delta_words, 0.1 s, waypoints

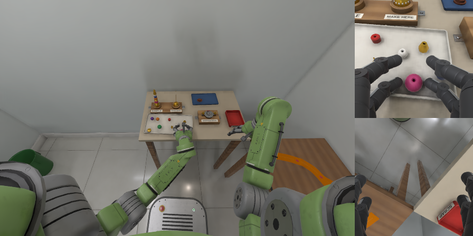R 328 597 291, -1 100 -1, -60 0 80, 126, tips 18 -74 147, 18 74 147, -18 74 147, -18 -74 147. L 32 713 442, -3 57 82, 100 1 3, 32, tips 18 24 147, 18 -24 147, -18 -24 147, -18 24 147. Base. Camera 1531, 0 80 59, 100 0 0

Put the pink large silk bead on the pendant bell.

R right 0 L right 0 tipnear 1 cw 1 close 23t500487500i500512500m500512500r500488500 B500500500
